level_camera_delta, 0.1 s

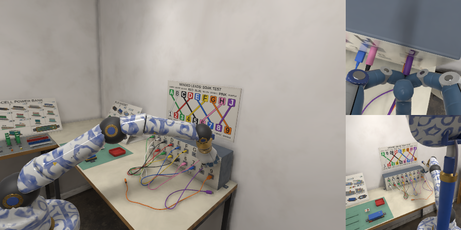R 195 431 779, 28 82 51, 56 29 -78, 9, tips 0 -7 133, 4 8 132, 18 -10 95. Base. Camera 561, 1 24 97, 100 -6 0

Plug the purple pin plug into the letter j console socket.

R501501503500500500506t500494500i508502503m500500500
